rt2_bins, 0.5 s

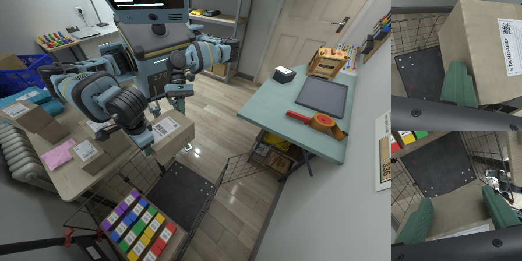R 556 -341 1070, -17 -9 -98, -97 -17 18, 66. L 513 -140 1082, 59 -31 -75, -19 -95 25, 0. Base. Camera 899 -337 1490, -52 36 -77, 58 81 -2

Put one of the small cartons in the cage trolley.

0 128 128 128 128 128 128 103 128 128 128 128 128 128 254 130 130 139
